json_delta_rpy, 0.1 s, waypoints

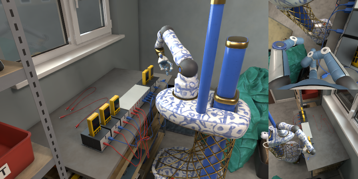R 286 -322 897, -50 55 -67, 78 -5 -63, 36, tips 0 -37 142, -18 -10 95, -17 9 147. Base. Camera -142 1044 1501, 42 -78 -47, -89 -46 -4

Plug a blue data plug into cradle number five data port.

{"arm": {"position": {"x": 11.3, "y": -24.1, "z": -5.3}, "rotation": {"roll": -2.2, "pitch": -8.5, "yaw": 22.9}, "grip": 0.26, "thumb": {"thumb_x": 0.0, "thumb_y": 0.2, "thumb_z": 0.0}, "index": {"index_x": -0.1, "index_y": 0.0, "index_z": 0.3}, "middle": {"middle_x": -0.7, "middle_y": -0.7, "middle_z": 0.2}}, "base": {"forward": -0.2, "left": 0.0, "turn_left": 0.0}}
